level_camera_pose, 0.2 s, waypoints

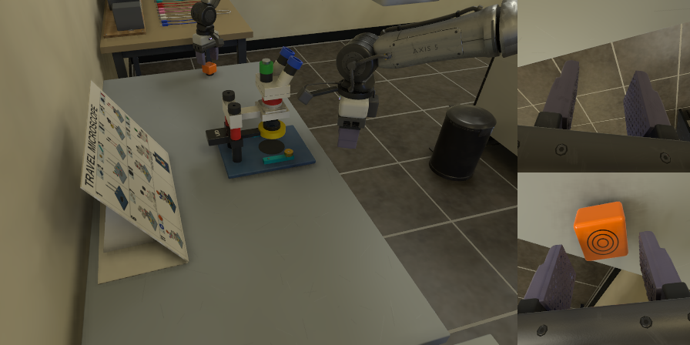R -211 628 1488, 0 100 0, -65 -1 -76, 60. L 186 461 683, 0 100 0, 19 0 98, 44. Base. Camera 694, 0 64 77, 100 1 0
R447657622500600500435499424060 L547615421500600500519500598044 B500500500

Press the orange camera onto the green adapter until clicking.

R448663621500600500436500424060
